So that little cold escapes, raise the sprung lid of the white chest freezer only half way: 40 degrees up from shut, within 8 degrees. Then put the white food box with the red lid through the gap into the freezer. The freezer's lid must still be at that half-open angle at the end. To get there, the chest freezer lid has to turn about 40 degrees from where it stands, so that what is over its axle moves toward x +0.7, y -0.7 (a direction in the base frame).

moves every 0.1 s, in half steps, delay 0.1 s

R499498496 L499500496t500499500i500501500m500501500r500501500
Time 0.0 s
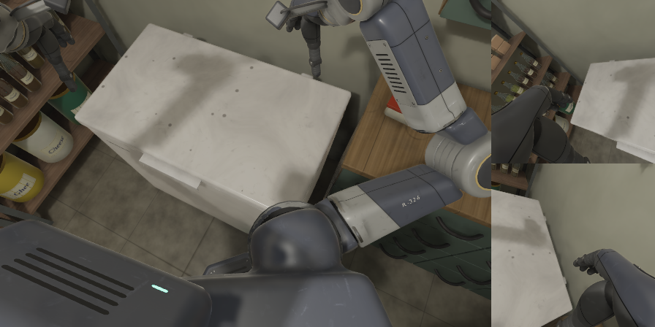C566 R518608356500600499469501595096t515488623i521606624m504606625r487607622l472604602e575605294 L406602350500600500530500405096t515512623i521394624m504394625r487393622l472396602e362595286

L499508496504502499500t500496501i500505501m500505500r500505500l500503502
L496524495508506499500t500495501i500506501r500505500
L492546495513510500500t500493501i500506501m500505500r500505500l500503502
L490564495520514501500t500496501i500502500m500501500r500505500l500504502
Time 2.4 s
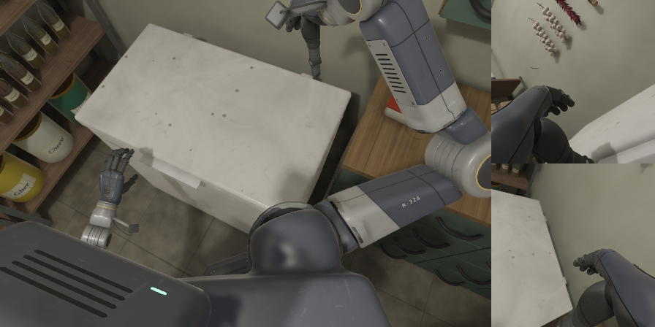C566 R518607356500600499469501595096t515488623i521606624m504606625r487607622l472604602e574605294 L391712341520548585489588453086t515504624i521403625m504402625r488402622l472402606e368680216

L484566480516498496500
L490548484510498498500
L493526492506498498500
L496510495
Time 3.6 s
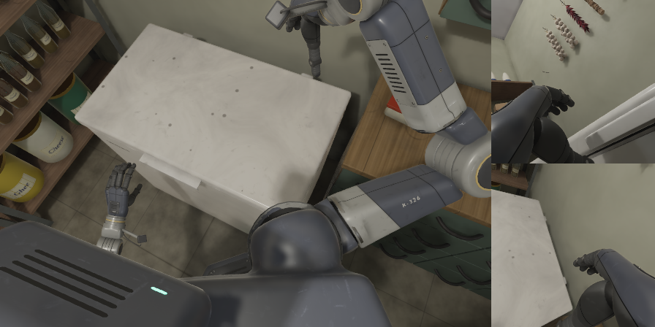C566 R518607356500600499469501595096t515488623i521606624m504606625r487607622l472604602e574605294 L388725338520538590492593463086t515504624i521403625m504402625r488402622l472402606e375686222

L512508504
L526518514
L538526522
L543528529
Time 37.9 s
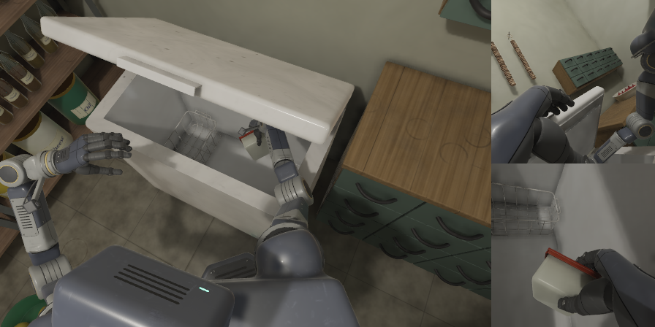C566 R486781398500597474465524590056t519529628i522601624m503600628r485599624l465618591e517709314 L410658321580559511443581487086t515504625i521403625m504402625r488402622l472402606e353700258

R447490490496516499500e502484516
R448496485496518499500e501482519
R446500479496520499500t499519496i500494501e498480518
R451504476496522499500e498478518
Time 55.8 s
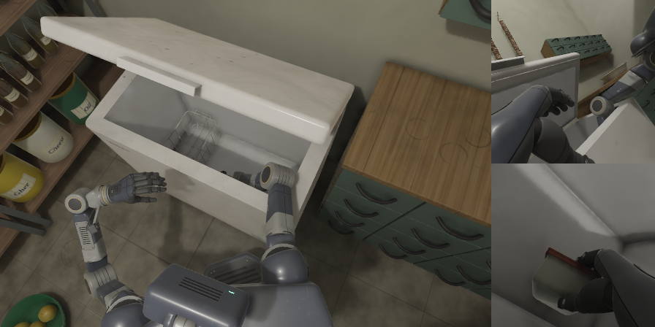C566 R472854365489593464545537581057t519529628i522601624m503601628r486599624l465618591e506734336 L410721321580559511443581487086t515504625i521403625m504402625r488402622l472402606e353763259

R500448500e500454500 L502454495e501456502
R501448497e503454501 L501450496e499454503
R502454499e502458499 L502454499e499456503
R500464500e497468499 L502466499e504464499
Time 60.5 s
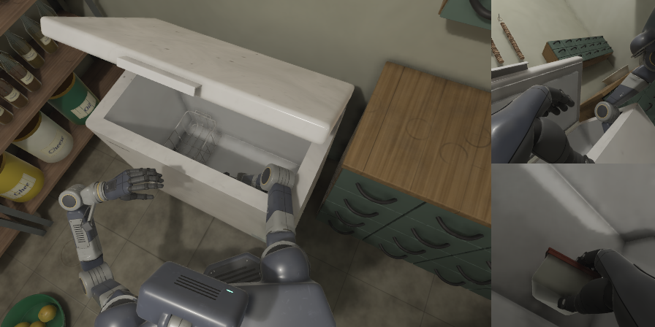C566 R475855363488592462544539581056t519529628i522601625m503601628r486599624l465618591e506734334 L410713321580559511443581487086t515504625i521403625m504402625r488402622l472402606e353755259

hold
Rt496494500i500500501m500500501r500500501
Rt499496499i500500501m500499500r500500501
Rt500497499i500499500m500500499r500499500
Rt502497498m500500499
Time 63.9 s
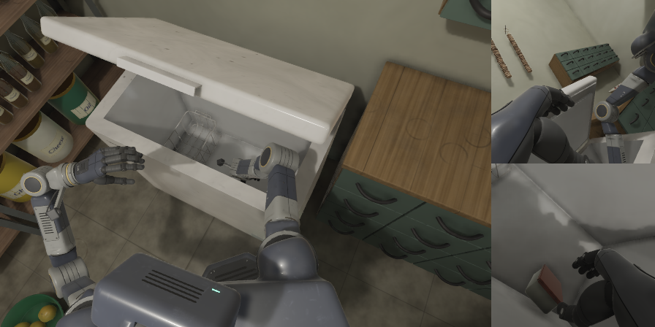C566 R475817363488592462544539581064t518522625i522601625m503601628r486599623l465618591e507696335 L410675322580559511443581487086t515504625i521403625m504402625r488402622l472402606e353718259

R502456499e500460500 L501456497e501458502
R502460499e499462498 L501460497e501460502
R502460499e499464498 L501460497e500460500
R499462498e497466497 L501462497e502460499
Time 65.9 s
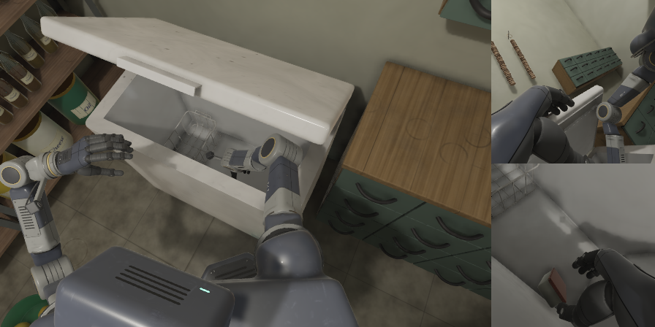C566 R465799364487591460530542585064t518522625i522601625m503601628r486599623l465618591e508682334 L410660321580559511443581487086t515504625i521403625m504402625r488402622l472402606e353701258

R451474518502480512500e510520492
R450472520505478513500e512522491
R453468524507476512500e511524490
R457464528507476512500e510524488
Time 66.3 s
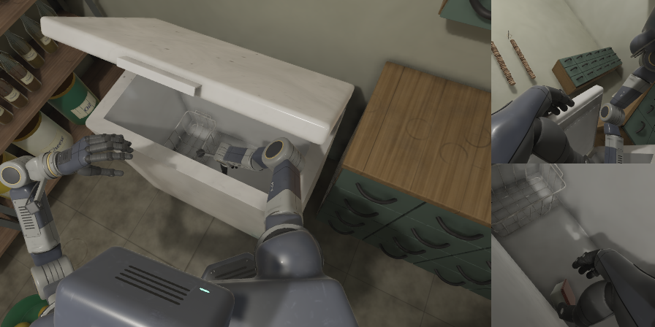C566 R453793369486590460510542590064t518522625i522601625m503601628r486599623l465618591e511687331 L410660321580559511443581487086t515504625i521403625m504402625r488402622l472402606e353701258

R464460535509478512500e510526488
R472458540510478511500e510526488
R484458544510478509500e510528486
R494460549512480509500e507528485
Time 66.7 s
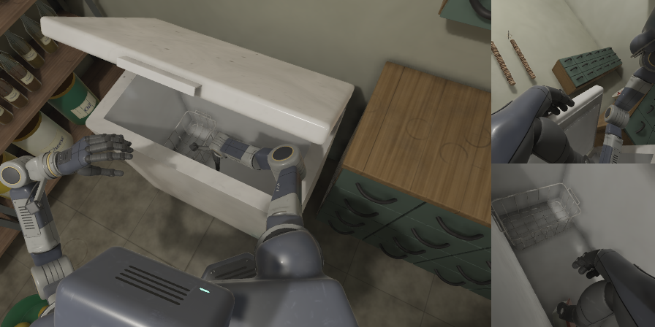C566 R447786376486592463493537593064t518522625i522601625m503601628r486599623l465618591e512691330 L410660321580559511443581487086t515504625i521403625m504402625r488402622l472402606e353702258

R503462550513480506500e506528483
R514464550515482505500e506528483
R527468550514484503500e506528481
R539472549513486502500e504528482
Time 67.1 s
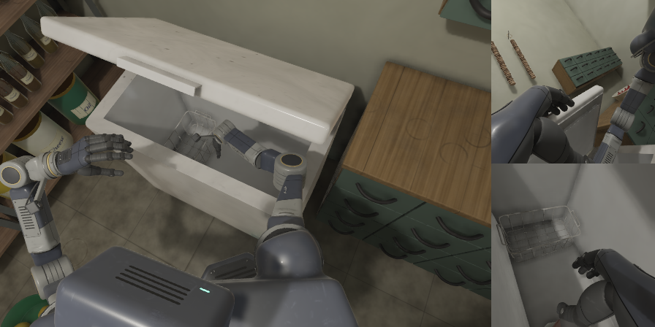C566 R448778387487594469478527594064t518522625i522601625m503601628r486599623l465618591e515697326 L410660321580559511443581487086t515504625i521403625m504402625r488402622l472402606e353702258

R548478544511486500500e501526480
R557484539510486498500e499524481
R563492532509488497500e499524481
R567498526507490495500e500522483
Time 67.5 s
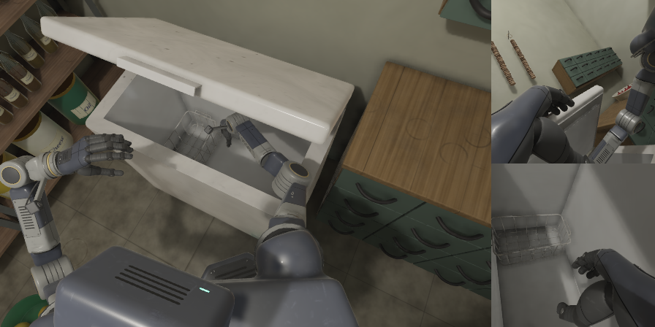C566 R459774397491596475468520593064t518522625i522601625m503601628r486599623l465618591e516703322 L410660321580559511443581487086t515504625i521403625m504402625r488402622l472402606e353701258

R570504521507490495500e498520484
R569508515505490496500e496518484
R570514506502492495500e497516486
R566516499502492495500e497514486
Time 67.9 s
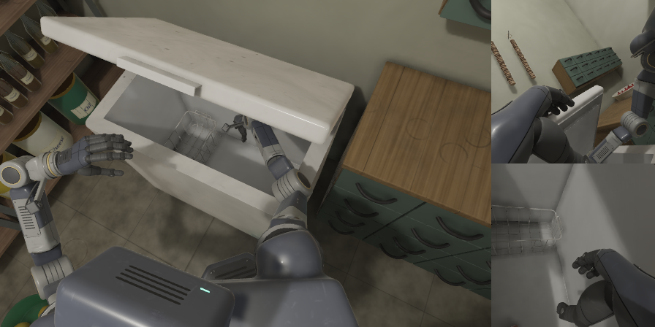C566 R475776402495598479462518591064t518522625i522601625m503601628r486599623l465618591e516708318 L410660321580559511443581487086t515504625i521403625m504402625r488402622l472402606e353701258

R563518496501492496500e495512487
R559520491501492496500e495512491
R553522487499494496500e497510491
R546520487499494496500e497506492
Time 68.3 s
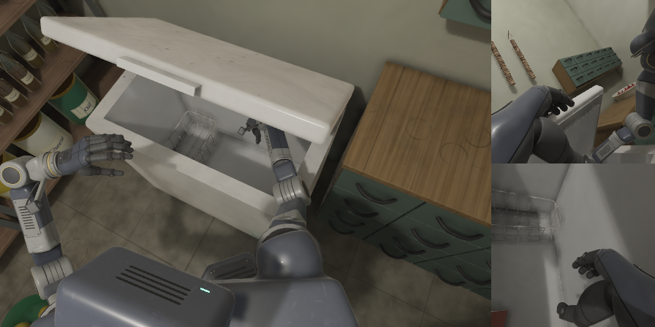C566 R489781400500598478457519588064t518522625i522601625m503601628r486599623l465618591e516712314 L410660321580559511443581487086t515504625i521403625m504402625r488402622l472402606e353701258

R540518487499494498500e496506495
R533514486499496498500e496504495
R526512488499496498500e497502497
R520510491e497502499
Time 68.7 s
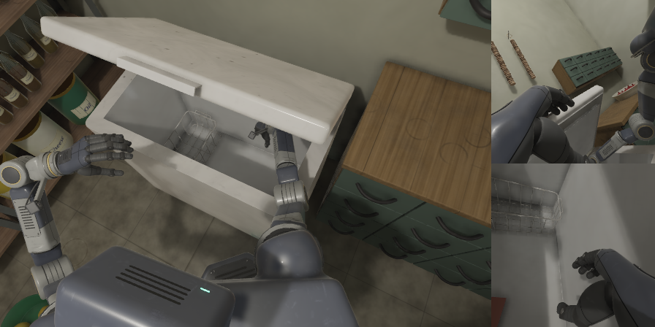C566 R497785398502597478454521586064t518522625i522601625m503601628r486599623l465618591e515713312 L410660321580559511443581487086t515504625i521403625m504402625r488402622l472402606e353701258

R514506491
R506502493500498500500
hold
hold
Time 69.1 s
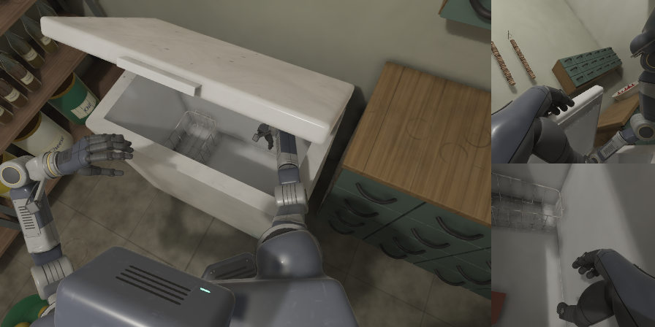C566 R498786397502597478453521586064t518522625i522601625m503601628r486599623l465618591e515714311 L410660321580559511443581487086t515504625i521403625m504402625r488402622l472402606e353701258

hold
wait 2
R501496497
hold
hold
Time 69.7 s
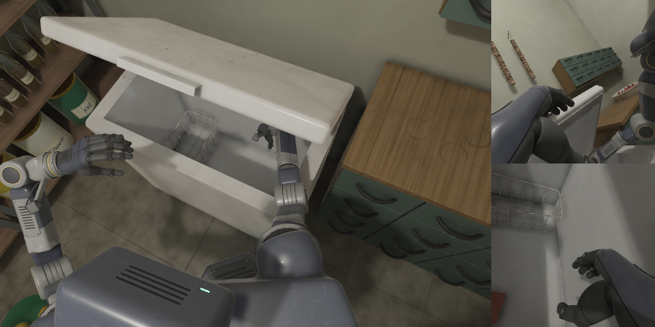C566 R498786397502597478453521586064t518522625i522601625m503601628r486599623l465618591e515714311 L410660321580559511443581487086t515504625i521403625m504402625r488402622l472402606e353701258

hold
R508492493504504499500
R515482484510508498500
R525468470516512498500
R532452459522516501500
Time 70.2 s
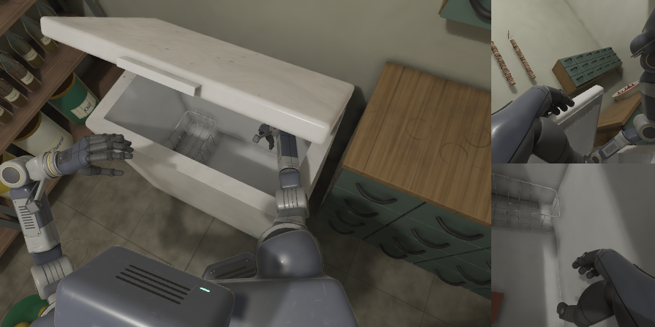C566 R500784395502598481455518588064t518522625i522601625m503601628r486599623l465618591e516718307 L410660322580559511443581487086t515504625i521403625m504402625r488402622l472402606e353701258

R532436443527512503500
R531424433530508506500
R525418429527500509500
R521416429526494512500
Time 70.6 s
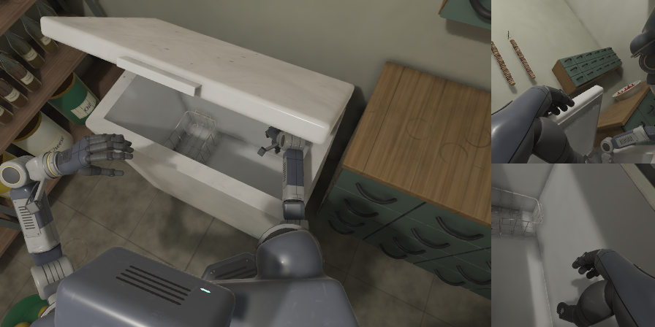C566 R506771385499600500463499593064t518522625i522601625m503601628r486599623l465618591e516729284 L410660321580559511443581487086t515504625i521403625m504402625r488402622l472402606e353701258

R516416428526492512500
R514418429524492513500
R514418429524492514500
R514418429524490514500
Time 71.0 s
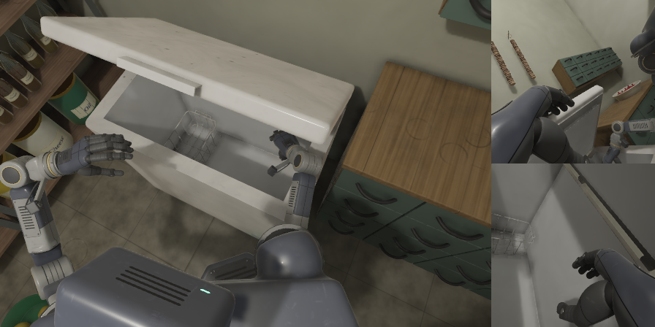C566 R509753370490598520460478589064t518522625i522601625m503601628r486599623l465618591e510732267 L410660321580559511443581487086t515504625i521403625m504402625r488402622l472402606e353701258

R516418428526490512500
R516418428526490512500
R517418430524490514500
R519420431524492514500
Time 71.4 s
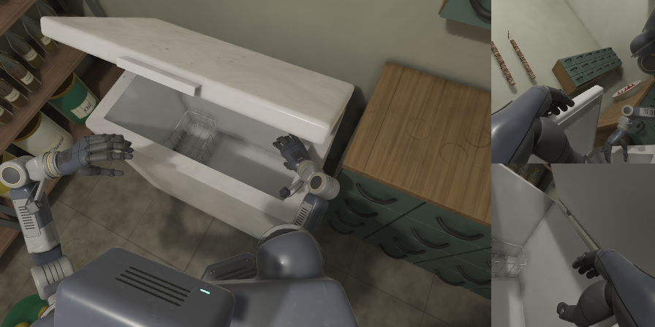C566 R512735356479590537458457580064t518522625i522601625m503601628r486599623l465618591e503732256 L410660321580559511443581487086t515504625i521403625m504402625r488402622l472402606e353701259

R528424430526494514500
R536428429528498513500
R550434433528502513500
R561440435528504513500
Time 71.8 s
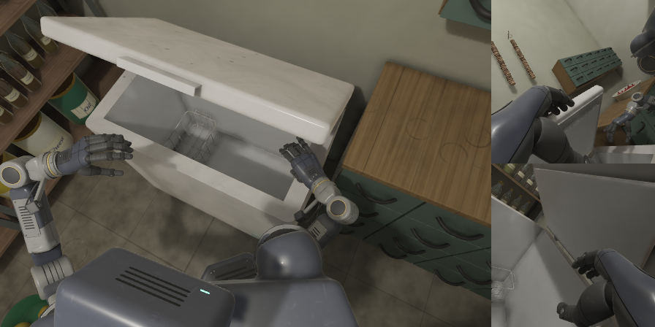C566 R519716339469577556461436566064t518522625i522601625m503601628r486599623l465618591e497731254 L410660321580559511443581487086t515504625i521403625m504402625r488402622l472402606e353701259

R572448440528508513500
R581456443528512513500
R586460443528514513500
R586462445528516513500
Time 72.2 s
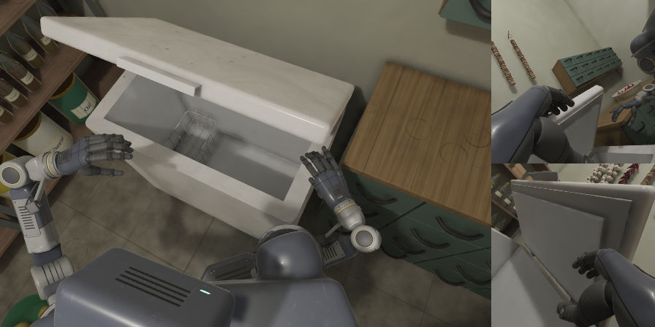C566 R534705327467561573472420554064t518522625i522601625m503601628r486599623l465618591e499732259 L410660321580559511443581487086t515504625i521403625m504402625r488402622l472402606e353701259

R586462445528516511500
R586464445526514512500
R580466451524514513500
R570470457522512509500
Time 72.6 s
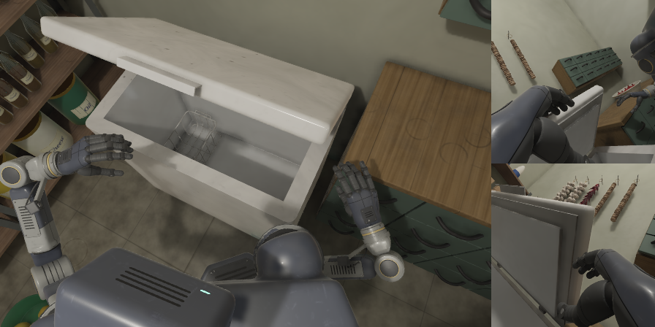C566 R550697317471544585484410541064t518522625i522601625m503601628r486599623l465618591e506732264 L410660321580559511443581487086t515504625i521403625m504402625r488402622l472402606e353701259

R552478466517510506500
R534484477510506505500
R517492489505504502500
hold
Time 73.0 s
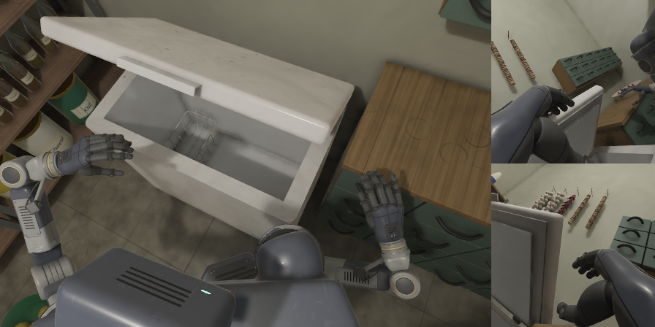C566 R563691310476531592492405530064t518522625i522601625m503601628r486599623l465618591e513732268 L410660321580559511443581487086t515504625i521403625m504402625r488402622l472402606e353701259

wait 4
R501500497
hold
hold
hold
Rt497477499i499495500m501495497r502497498l507479515
Rt497471499i499500501m501503497r502505498l507485511
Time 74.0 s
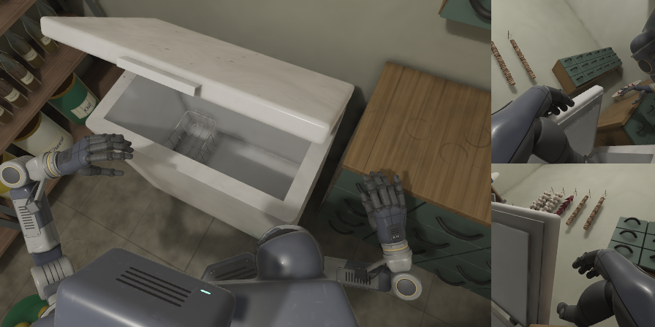C566 R563692310476531592492405530065t518521625i522600625m503601628r486599623l465617592e513732268 L410660321580559511443581487086t515504625i521403625m504402625r488402622l472402606e353701259

Rt498472498i500507499m501507498r501509499l505491506
hold
Rt500493499
Ri500501500
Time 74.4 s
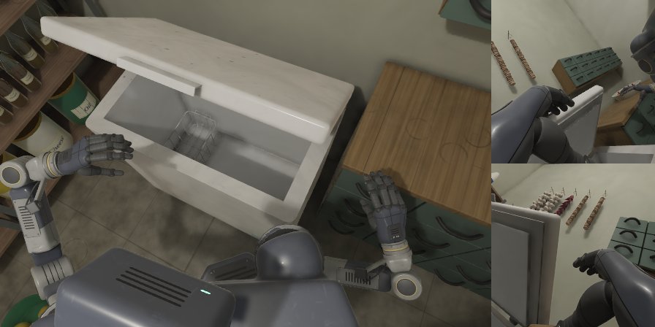C566 R563692310476531592492405530096t515490624i521605624m504605625r487607622l472601604e513732268 L410660321580559511443581487086t515504625i521403625m504402625r488402622l472402606e353701259

hold
hold
hold
hold
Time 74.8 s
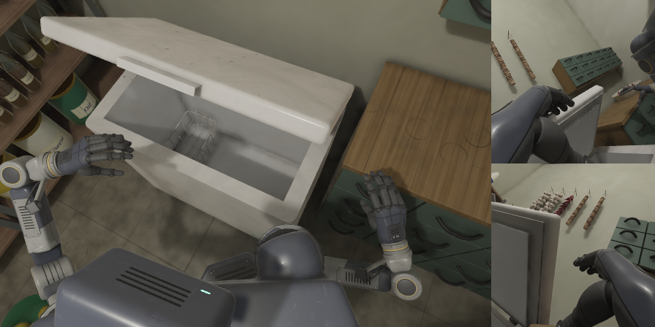C566 R563692310476531592492405530096t515487623i521606624m504606625r487607622l472601604e513732268 L410660321580559511443581487086t515504625i521403625m504402625r488402622l472402606e353701259

hold
hold
hold
hold
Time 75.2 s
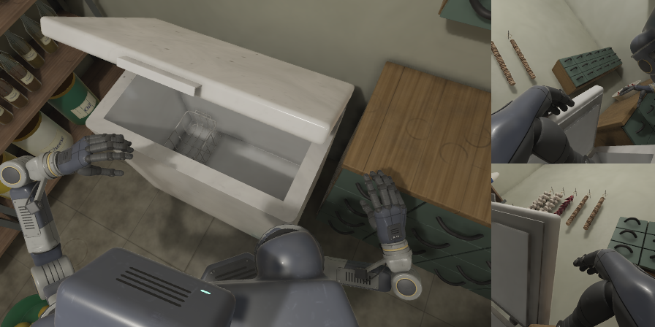C566 R563692310476531592492405530096t515488623i521606624m504606625r487607622l472601604e513732268 L410660321580559511443581487086t515504625i521403625m504402625r488402622l472402606e353701259

hold
hold
hold
hold
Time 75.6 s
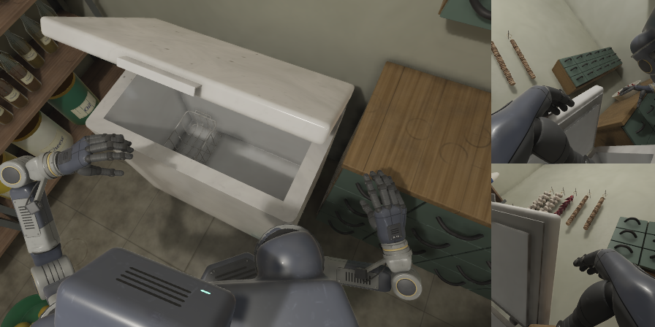C566 R563692310476531592492405530096t515488623i521606624m504606625r487607622l472601604e513732268 L410660321580559511443581487086t515504625i521403625m504402625r488402622l472402606e353701259

done
